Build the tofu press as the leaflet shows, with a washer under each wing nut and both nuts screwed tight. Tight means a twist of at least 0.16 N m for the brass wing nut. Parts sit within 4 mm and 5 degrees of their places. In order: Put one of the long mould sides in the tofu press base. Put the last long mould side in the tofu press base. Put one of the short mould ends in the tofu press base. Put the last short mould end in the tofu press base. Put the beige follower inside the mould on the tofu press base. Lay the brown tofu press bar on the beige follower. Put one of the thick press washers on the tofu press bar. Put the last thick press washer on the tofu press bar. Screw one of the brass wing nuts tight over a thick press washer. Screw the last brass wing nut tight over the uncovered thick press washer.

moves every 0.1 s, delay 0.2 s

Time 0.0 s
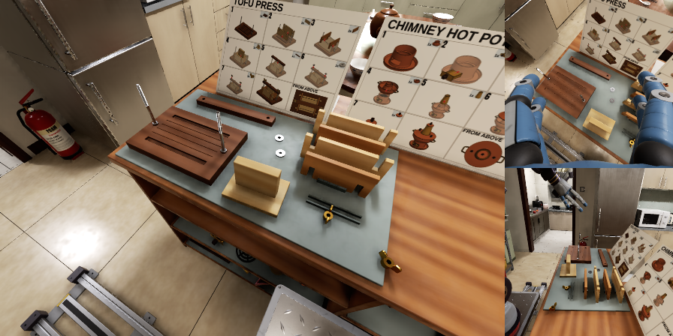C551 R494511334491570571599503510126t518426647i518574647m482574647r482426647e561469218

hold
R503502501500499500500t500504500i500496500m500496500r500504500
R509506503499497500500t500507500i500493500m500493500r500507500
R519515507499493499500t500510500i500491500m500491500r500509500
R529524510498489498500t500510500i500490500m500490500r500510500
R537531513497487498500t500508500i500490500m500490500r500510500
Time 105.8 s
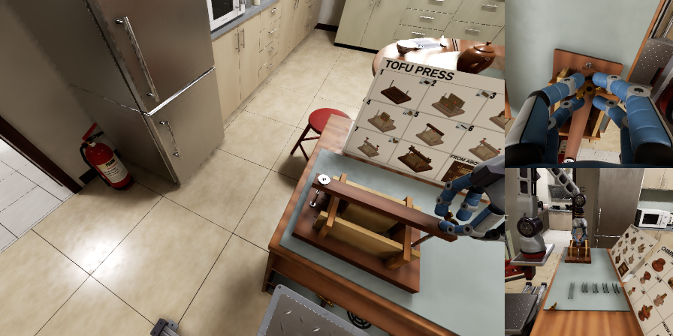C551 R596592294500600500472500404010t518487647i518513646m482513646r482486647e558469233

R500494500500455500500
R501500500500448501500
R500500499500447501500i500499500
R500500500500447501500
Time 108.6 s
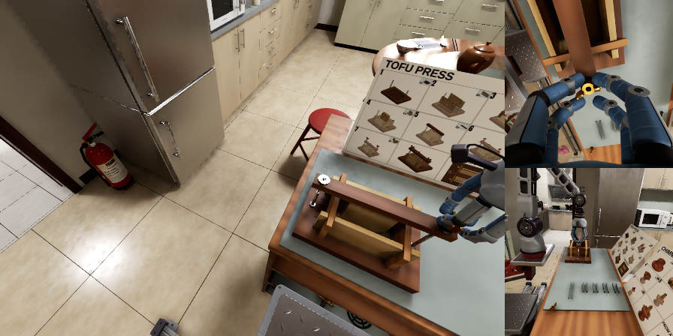C551 R596592294500600499571501570009t518487647i518512646m482513646r482487646e558469233

R500500500500558500500
R500500500500559499500
R500500500500559499500
R500500500500558499500
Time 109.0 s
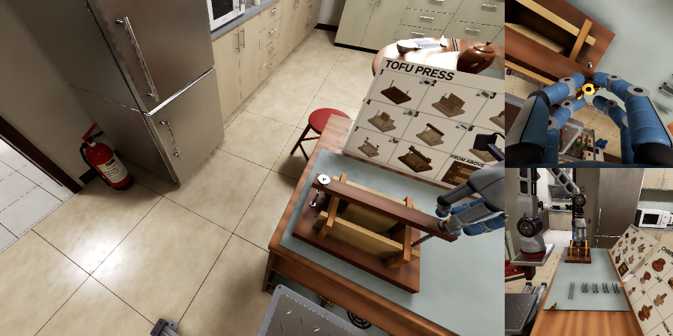C551 R596592294499600499600501495010t518487647i518513647m482513646r482487647e558469233

R500501500500558500500
R500500500500559500500
R500500500500559500500
R500500501499559499500r500499500
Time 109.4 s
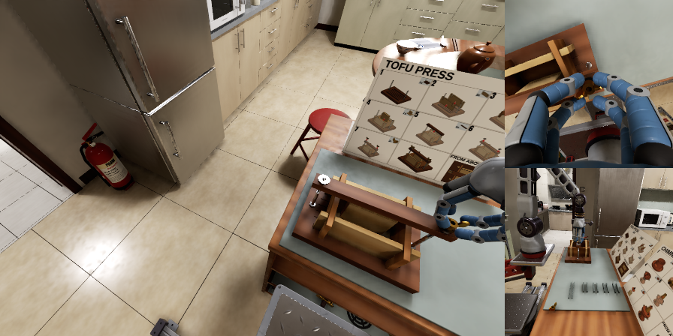C551 R596592294500600500564500423010t518487647i518513647m482513646r482487647e558469233

R500501500499558499500i500500499
R500499500500553499500
R500490500500527500500r500499500
R500481500500497500500
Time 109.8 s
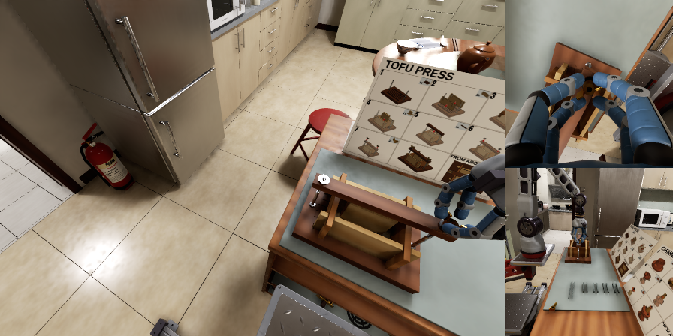C551 R596592294500600499478499402010t518487647i518513646m482513646r482487647e558469233

R500484500500470500500
R500494500500455500500
R500500500500448501500
R500500499500447501500
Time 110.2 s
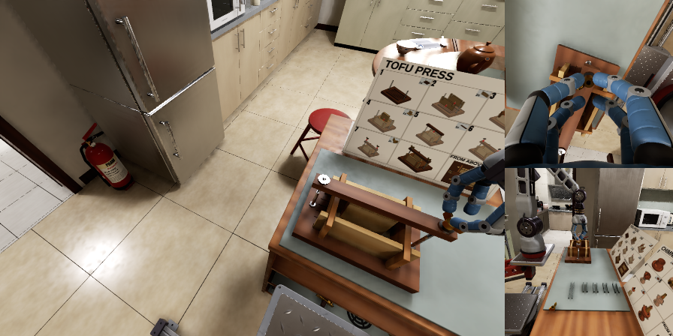C551 R596587294500600499507499400010t518487647i518513646m482513646r482487647e556469229

R500500500500447501500
R500500500500447500500
R500500500500447500500
R500500500500447500500
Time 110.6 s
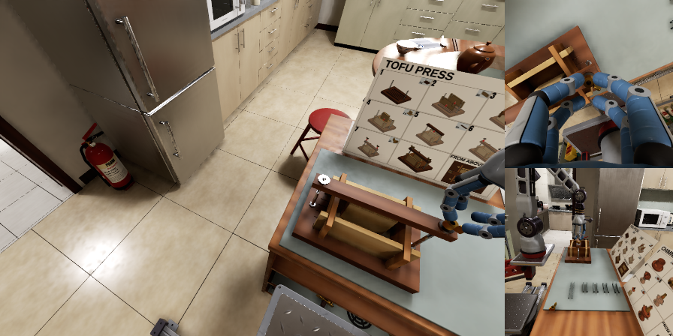C551 R596587294499600499567500426010t518487647i518513646m482513646r482487647e556469230

R500500500500447501500
R500500500500447501500
R500500500500447501500
R500500500500447501500
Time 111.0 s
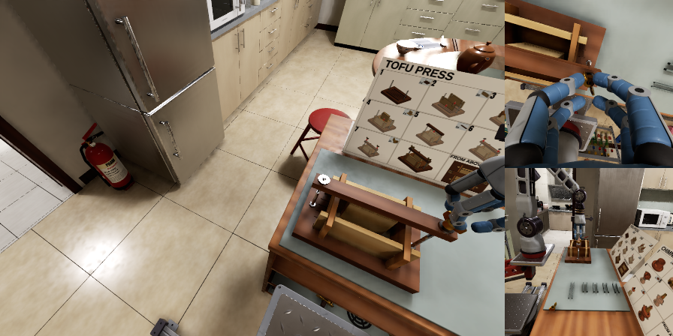C551 R596587294500600499600500492010t518487647i518513646m482513646r482487647e556469230

R500500500500447501500
R500500500501447500500
R500500500501447500500
R500502500500449501500
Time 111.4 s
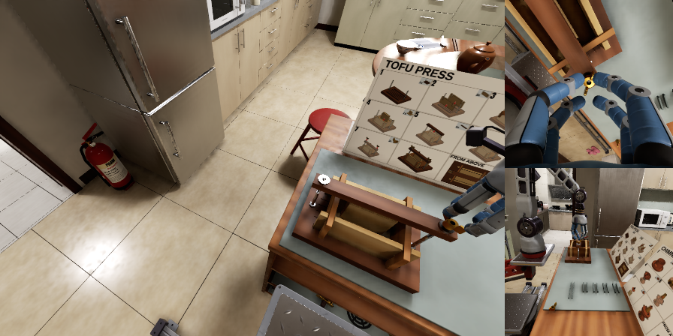C551 R596587294499600499578501562010t518487647i518513646m482513646r482487647e556469230

R500511500500460501500
R500519500500473500500
R500515500500486500500
R500506500
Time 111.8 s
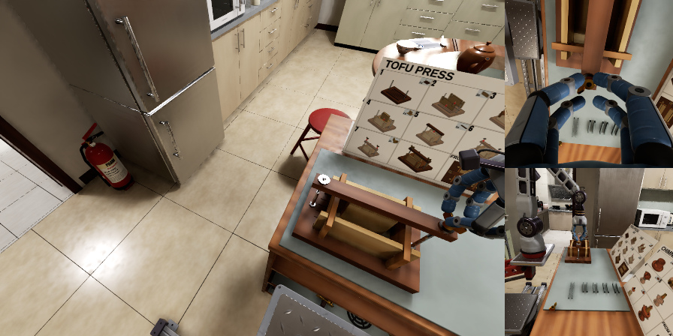C551 R596591294499600500522501597010t518487647i518513646m482513646r482487647e558469232

hold
hold
R500500500500523499500
R500500500500546499500
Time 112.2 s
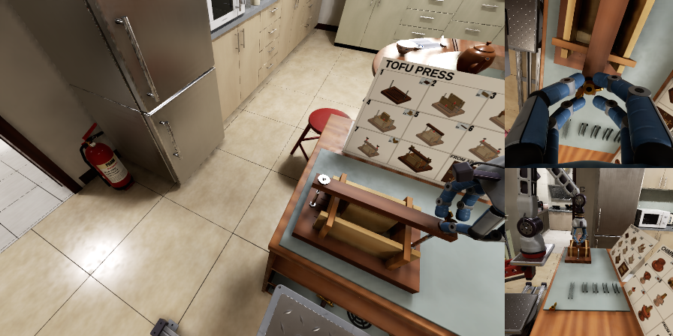C551 R596593294499600499518501598010t518487647i518513646m482513646r482487647e558469233

R500500500500558500500i500500501
R500500500500558500500
R500500500500558499500
R500500500500558499500
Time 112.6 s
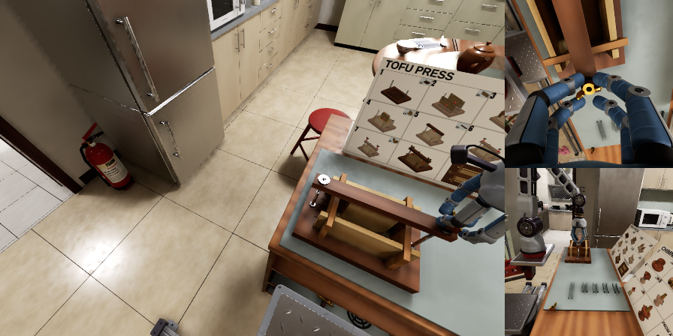C551 R596593294499600500572501570010t518487647i518513646m482513646r482487647e558469233

R500500500500559500500
R500500500500559500500
R500500500500558500500
R500501500499558499500
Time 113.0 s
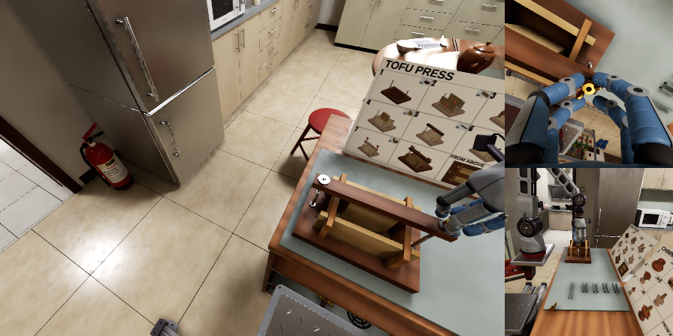C551 R596593294500600500599500484009t518487647i518513647m482513646r482487647e558469233

R500501500499559499500
R500500500500559499500
R500500500500558500500
R500500500500558500500
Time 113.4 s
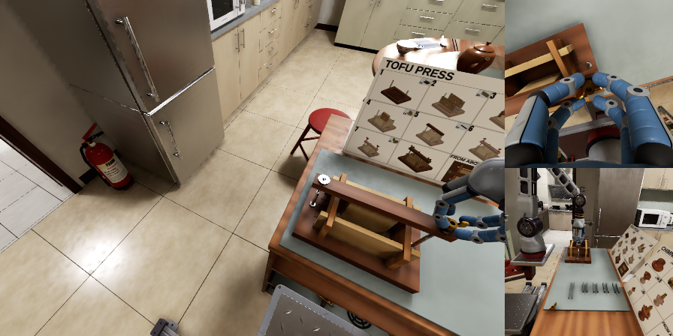C551 R596593294500600499555499416009t518487647i518513647m482513646r482487647e558469233

R500500500500558499500r500501500
R500498500500553499500
R500490501500527500500
R500481501500497500500i500500499
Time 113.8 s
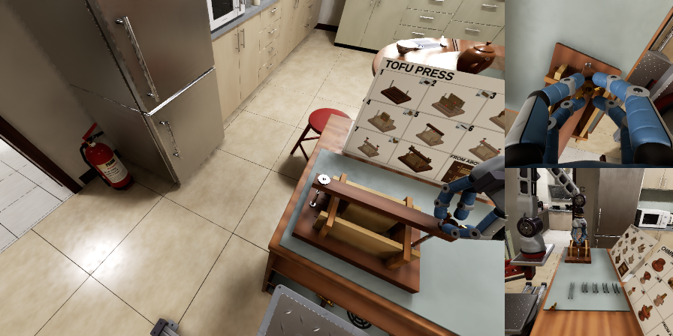C551 R596593294500600499486499401010t518487647i518513647m482513646r482487647e558469233

R500484500500470500500
R500493500500455500500
R500500500500448501500r500499500
R500500500500447501500i500500501
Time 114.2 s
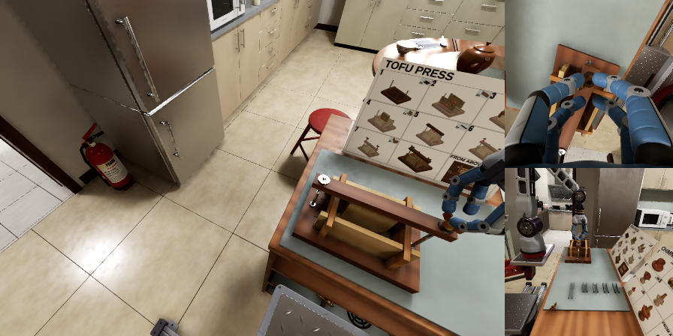C551 R596587294500600500498500400009t518487647i518513646m482513646r482488647e556469230

R501500500500447500500
R500500500500447500500
R500500500500447501500
R500500500500447501500
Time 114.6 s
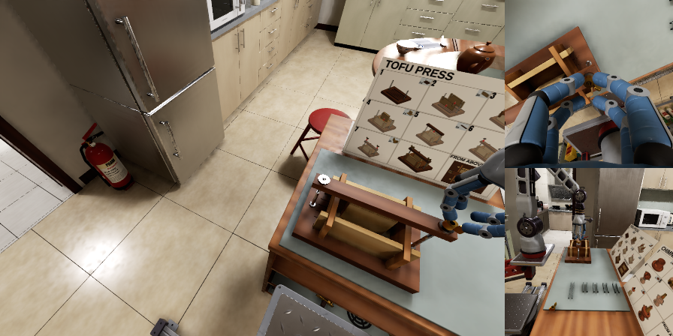C551 R596587294500600499574500432010t518487647i518513647m482513646r482487647e556469230

R500500500500447500500
R500501500500447500500
R500500500500447501500
R500500500500447501500
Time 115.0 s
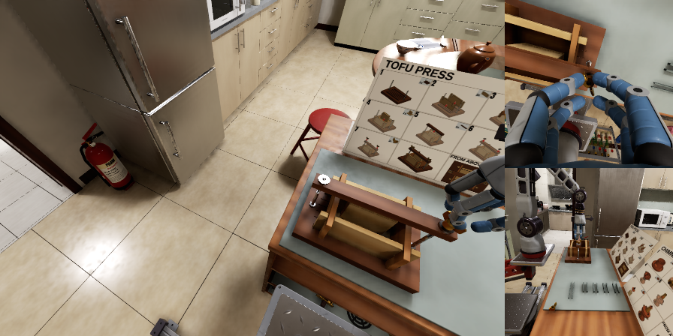C551 R596587294500600499600500492009t518487647i518513647m482513646r482487647e556469230

R500500500500447501500
R500500500500447500500
R500500500501447500500
R500502500500449501500
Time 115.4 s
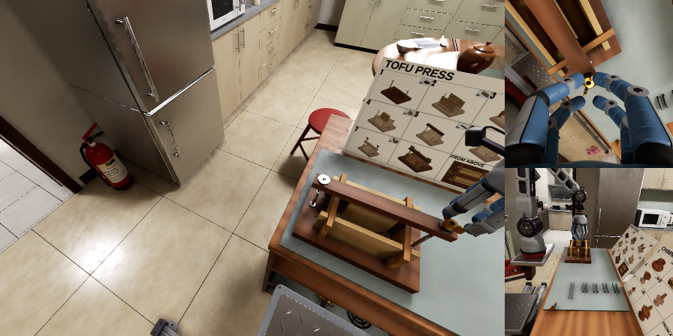C551 R596587294500600499578501562009t518487647i518513647m482513646r482487647e556469230

R500511500500460501500
R500519500500473500500
R500515499500486500500
hold
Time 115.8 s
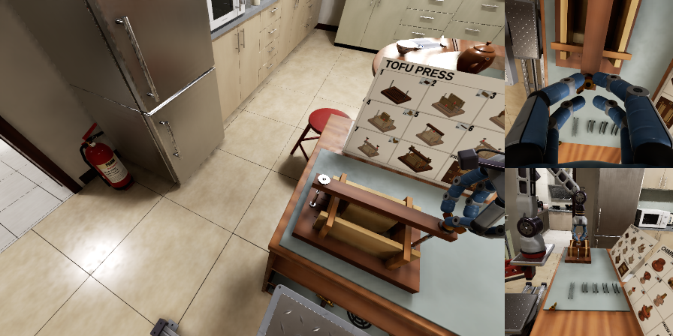C551 R596590294499600499526501597009t518487647i518513647m482513646r482487647e557469231

R500500500
hold
R500500500500504500500
R500500500500523500500
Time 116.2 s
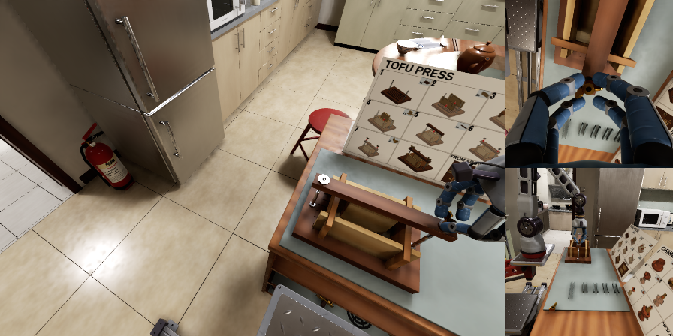C551 R596593294500600499518501598009t518487647i518513647m482513646r482487647e558469233

R500500500500544500500
R500500500500556499500
R500500500500558499500
R500500500500558499500
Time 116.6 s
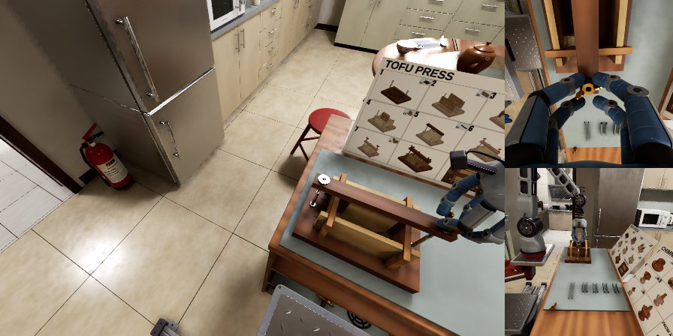C551 R596593294500600499564501577009t518487647i518512647m482513646r482487647e558469233

R500500500500558500500
R500500500500559500500i500501499
R500500500500559499500
R500500501500558499500r500501500
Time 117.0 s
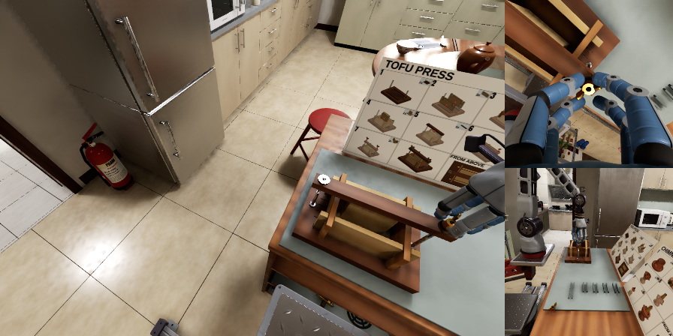C551 R596593294499600500600501505009t518487647i518513647m482513646r482487647e558469233

R500500501500558500500i500501500
R500500500500558500500
R500500500499558499500
R500500500499558499500i500500501
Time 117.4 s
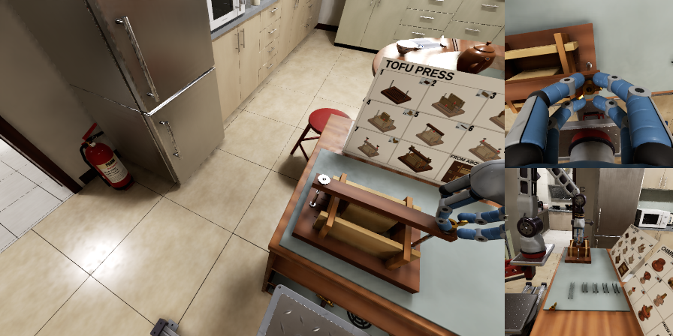C551 R596593294499600500578500437010t518487647i518513646m482513646r482488647e558469233

R500501500500559499500r500499500
R500500500500559499500
R500499500500553500500i500499500
R500490500500527500500
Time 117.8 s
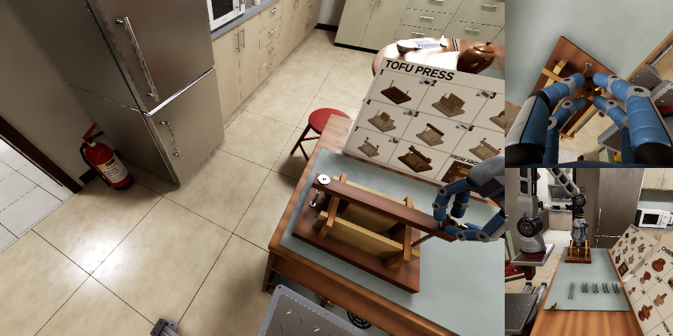C551 R596593294500600499496499400010t518487647i518513647m482513646r482488646e558469233

R500481500500497500500
R499484500500470500500
R500494501500455500500
R500500500500448501500
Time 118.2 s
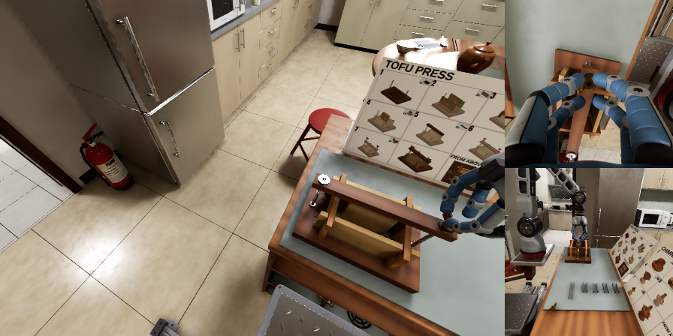C551 R596588294500600499481499402010t518487647i518513647m482513646r482487647e557469231

R500500500500447501500
R500500500500447501500
R500500500500447500500
R500500500500447500500
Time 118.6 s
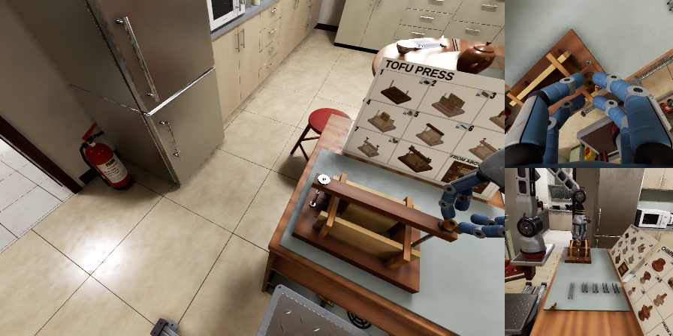C551 R596587294500600499552500414010t518487647i518513647m482513646r482487647e556469230

R500500500500447500500
R500500500500447501500
R500500500500447501500
R500500500500447501500
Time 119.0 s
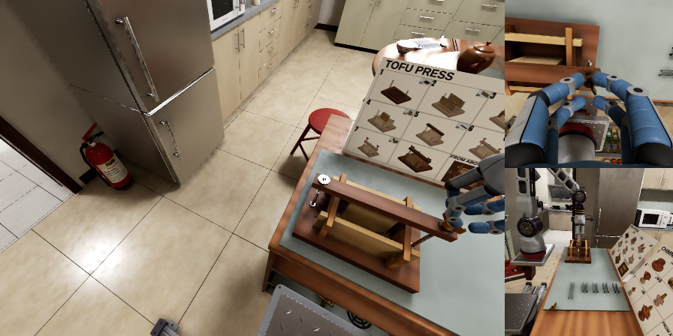C551 R596587294500600499596500473010t518487647i518513647m482513646r482487647e556469230

R500500500500447501500
R500500500500447501500
R500500500501447500500
R500500500501447500500
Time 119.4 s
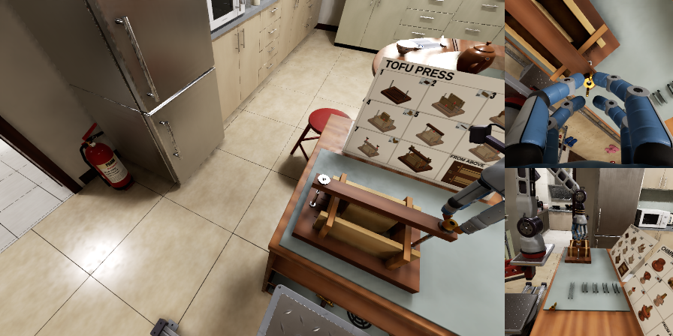C551 R596587294500600499588501547010t518487647i518513647m482513646r482487647e556469230

R500502500500449501500
R500511500500459501500
R500519500500473500500
R500515500500486500500
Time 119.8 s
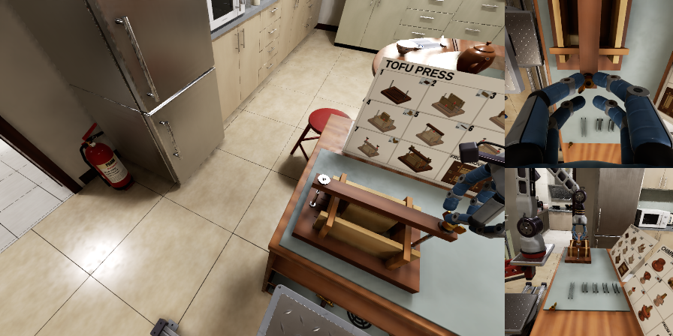C551 R596588294499600499535501594010t518487647i518513647m482513646r482487647e556469230

hold
hold
hold
R500500500500523500500
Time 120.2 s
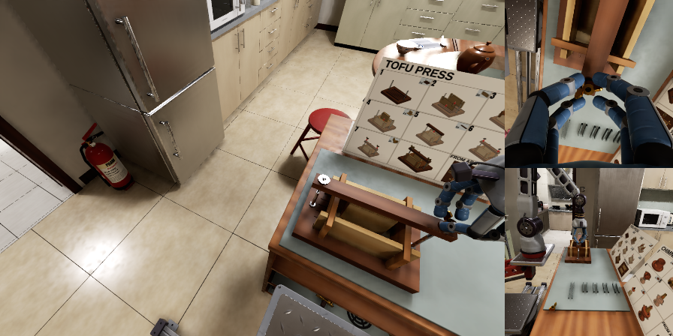C551 R596593294499600500517501599010t518487647i518513647m482513646r482487647e558469233

R500500500500546499500
R500500500500558499500
R500500500500558500500
R500501500500559500500
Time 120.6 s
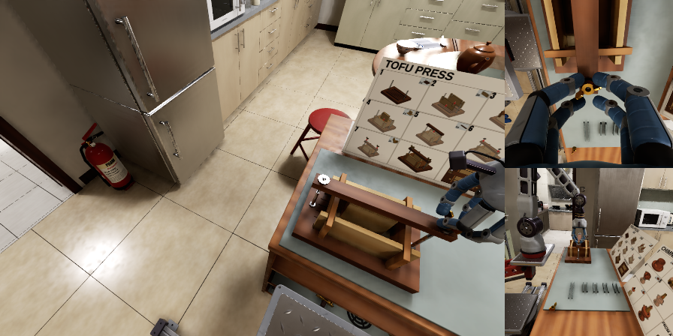C551 R596593294500600500555500583009t518487647i518513647m482513646r482487646e558469233

R500500500500559499500
R499500500499558499500
R499500500500558500500
R500501500500558500500
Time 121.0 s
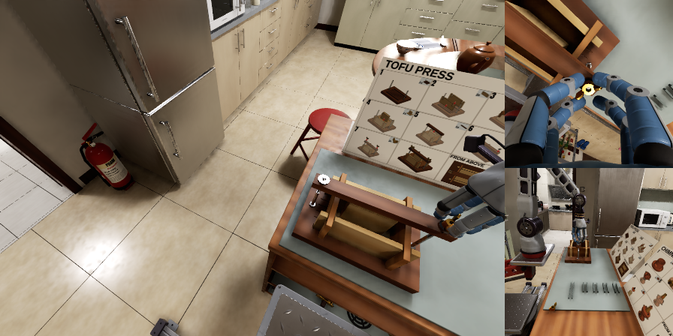C551 R596593294500600500599500515009t518487647i518513647m482513646r482488646e558469233

R500500500500559499500
R500500501500559499500
R500500500500558499500
R500500500500558500500i500501500
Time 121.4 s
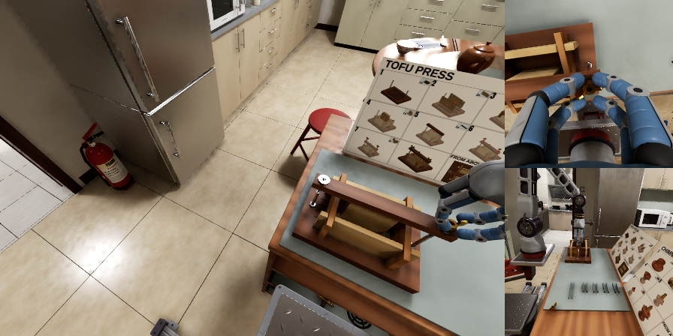C551 R596593294500600499578500437009t518487647i518513647m482513646r482488646e558469233

R500500500500558500500r500498501
R500500500500559500500
R500499500499553499500
R500490500499527500500
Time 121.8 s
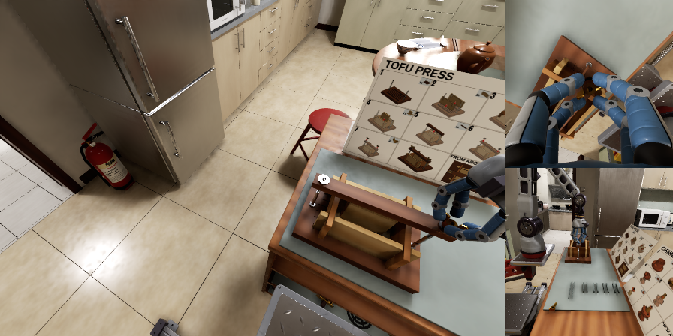C551 R596593294500600500507500400010t518487647i518513647m482513646r482487647e558469233

R500481500500496500500
R500484499500468500500r500501500
R500494500500451500500
R501500500500444501500
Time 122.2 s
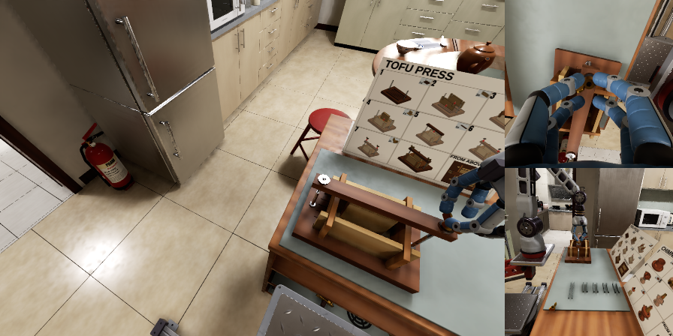C551 R596588294500600499491499400010t518487647i518513647m482513646r482486647e556469230

R500500500500442501500
R500500500500442501500
R500500500500441500500
R500500500500442500500
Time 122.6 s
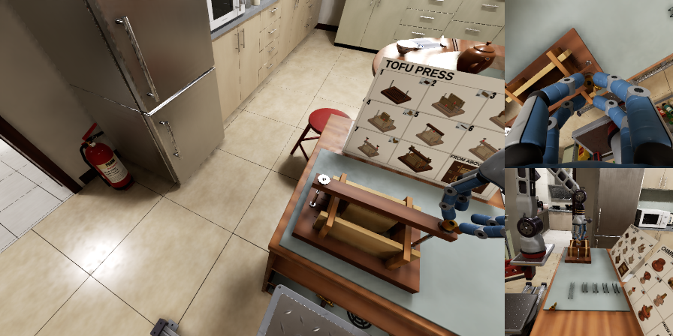C551 R596587294500600499558499419010t518487647i518513647m482513646r482487647e556469230

R500500500500442501500
R500500500500442501500
R500500500501441501500
R500500499501441501500
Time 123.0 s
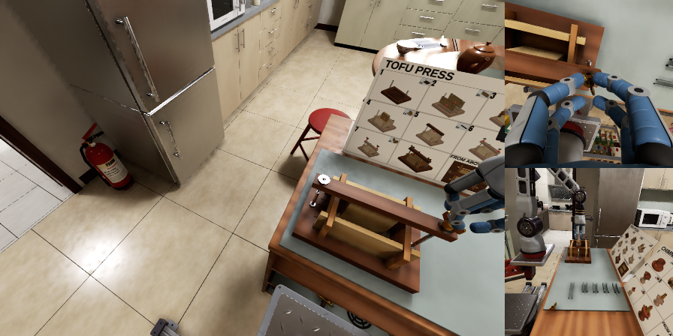C551 R596587294500600499600500498010t518487647i518513647m482513646r482487647e556469230

R500500500500442501500
R500500500500442500500
R500500500500442500500
R500500500500442501500
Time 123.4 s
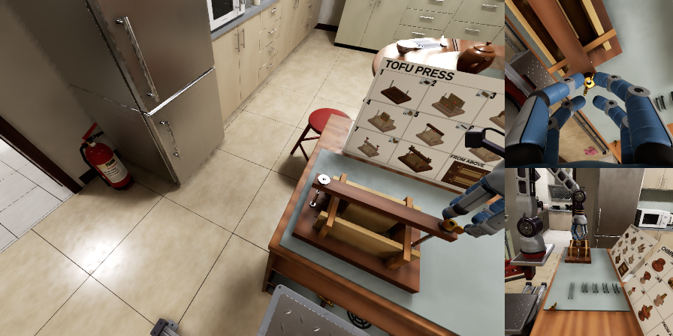C551 R596587294499600499576501565010t518487647i518513647m482513646r482487647e556469230

R500500500500442501500
R500500500500442501500
R500500500500442500500
R500500500500441500500
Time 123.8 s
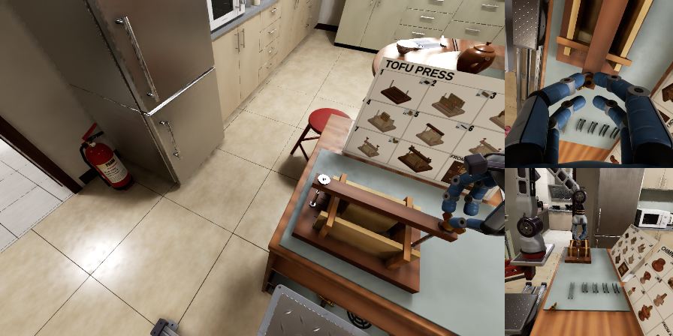C551 R596587294499600499504501600010t518487647i518513647m482513646r482487647e556469230

R500500500500441501500
R500500500500442501500
R500500500500442501500
R500500500501442500500
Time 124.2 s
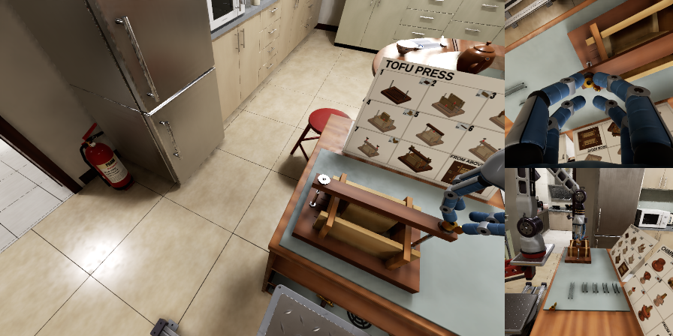C551 R596587294499600499422500562010t518487647i518513647m482513646r482487647e556469230

R500502500500444500500
R500510500500456500500
R500519500500471501500
R500516500500486501500
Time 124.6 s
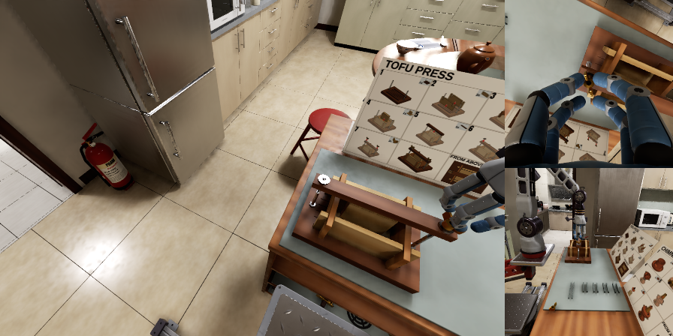C551 R596588294500600499400500498010t518487647i518513647m482513646r482487647e556469230

hold
hold
hold
hold
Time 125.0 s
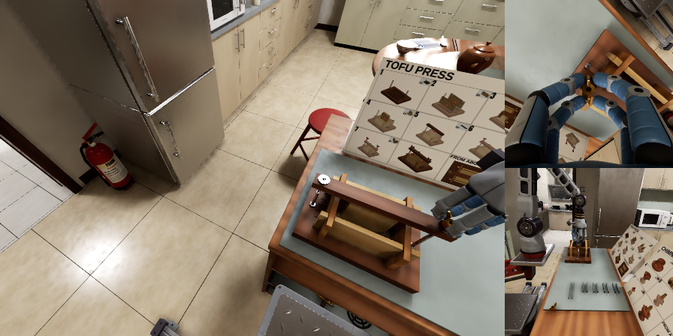C551 R596593294499600499402499479010t518487647i518513647m482513646r482487647e559469234

Rt500502500i500498500m500499501r500503500
R500500500500501500500t500506500i500495500m500496501r500506500
Ri500495500m500495500r500506500
R500500500500504500500t500506500i500494500m500494500r500506500
R500500500500522499500t500501499i500494499m500494499r500501499
R500500500500541499500t500505497i500495497m500494497r500507496
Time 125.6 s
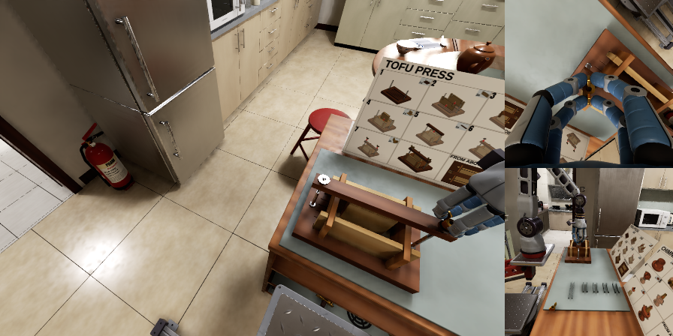C551 R596593294499600499402499481002t518492647i518510647m482509647r482491648e558469234

R500501500500552500500t500510495i500488494m500487493r500514493
R500500500500554500500t500516493i500483491m500481490r500520490
R500500500500554500500t500515493i500482491m500480490r500520490
R500500500500554499500
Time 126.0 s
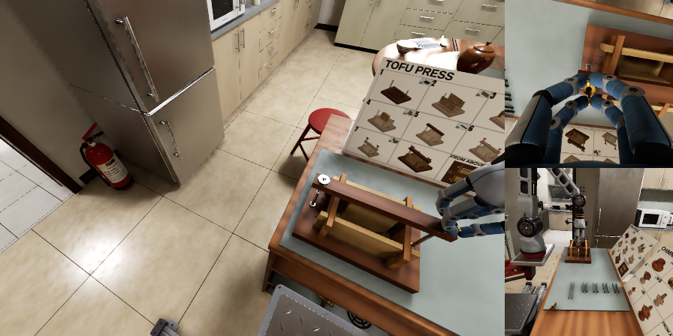C551 R596593294499600499407499537000t518492647i518507646m482508647r482493646e558469233

R500499500500555499500
R500499500500555500500
R500500500500554500500
R500500501500554500500
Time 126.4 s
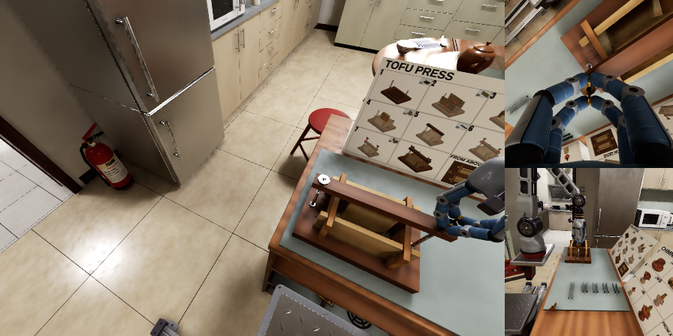C551 R596593294500600500459500591000t518493647i518507646m482508647r482493646e558469233

R500499501500554499500
R500500500500555499500
R500500500500554499500
R500499500500554500500
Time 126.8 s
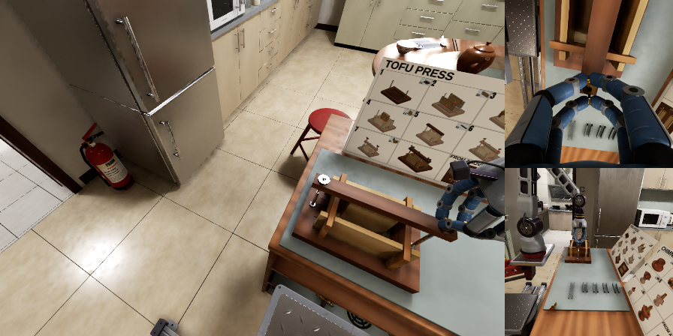C551 R596593294500600500544500590000t518493647i518507646m482508646r482493646e558469233

R500500501500554500500
R500500501500553500500
R500499500499548499500
R500500500499541499500
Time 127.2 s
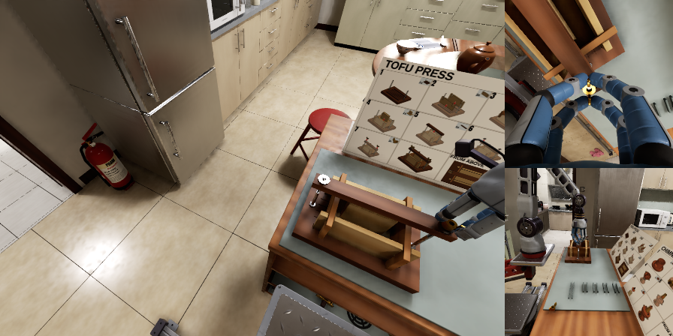C551 R596593294499600500594501535000t518493647i518507646m482508647r482493646e558469233

R500500500500533499500
R501499500500526500500m500479489r500517491
R501500500500515500500
R500500500500506500500
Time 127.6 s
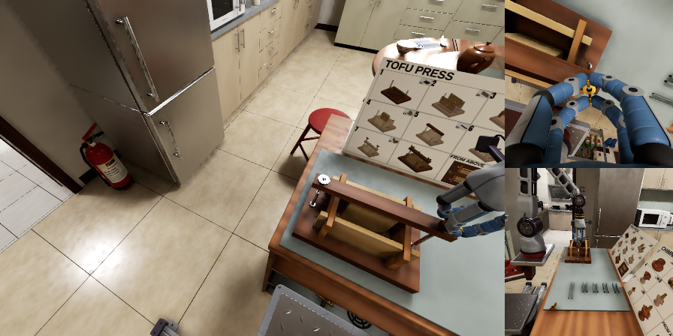C551 R596593294500600500600500490000t518492647i518506646m482509647r482495646e558469233

Rt501516492i500485492r500516492
hold
R501500500499502500500
R501500500499511500500
R500500500500518500500
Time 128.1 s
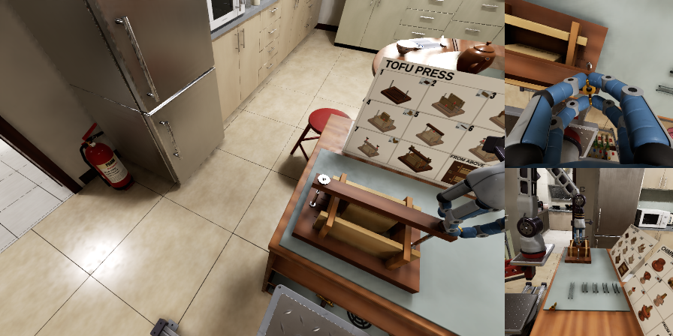C551 R596593294500600500598500482000t518491647i518506646m482509647r482495646e558469233

R500500500500515500500
Ri500486493m500477488r500514493
hold
hold
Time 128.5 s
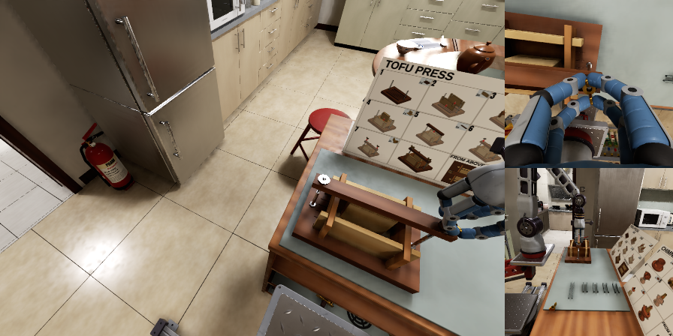C551 R596593294500600500594500466000t518490647i518505645m482511647r482496646e558469233

R501499500500495500500t500509496i500494497m500487495r500506497
R501499500500488500500t500499500i500499500m500499500r500501500
R500498500500484500500i500500499m500501500r500500499
R500497500500485500500t500499500i500500499m500502500r500501499
